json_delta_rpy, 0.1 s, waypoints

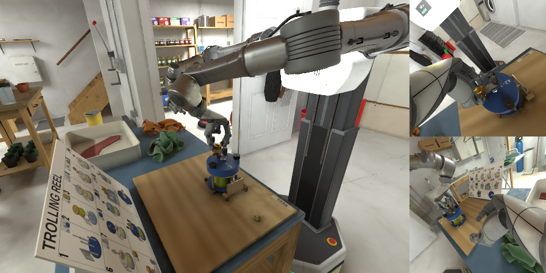R 537 -301 212, -41 71 -57, 87 50 0, 21, tips 14 25 134, 17 77 135, 7 47 80, -11 44 71. L 543 12 166, 0 1 -100, 100 4 0, 27, tips 15 -30 134, 26 -73 136, 7 -72 135, -10 -44 64. Base. Camera 852 558 498, -39 -82 -43, -89 44 -4

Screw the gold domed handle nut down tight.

{"right": {"position": {"x": -0.1, "y": 0.1, "z": 0.9}, "rotation": {"roll": 0.3, "pitch": 0.7, "yaw": -0.4}, "grip": 0.19, "thumb": {"thumb_x": 0.4, "thumb_y": 0.2, "thumb_z": 0.0}, "index": {"index_x": -0.5, "index_y": 0.2, "index_z": -0.1}, "middle": {"middle_x": -0.1, "middle_y": 0.2, "middle_z": 0.3}, "ring": {"ring_x": 0.0, "ring_y": 0.1, "ring_z": -0.3}}, "left": {"position": {"x": 0.0, "y": 0.1, "z": 0.6}, "rotation": {"roll": -0.2, "pitch": 0.2, "yaw": 30.5}, "grip": 0.17, "thumb": {"thumb_x": 1.0, "thumb_y": -4.8, "thumb_z": 0.1}, "index": {"index_x": 0.0, "index_y": 5.9, "index_z": 0.0}, "middle": {"middle_x": 0.0, "middle_y": 4.9, "middle_z": 0.0}, "ring": {"ring_x": 0.0, "ring_y": 0.0, "ring_z": 6.9}}, "base": {"forward": 0.2, "left": -0.1, "turn_left": 0.0}}
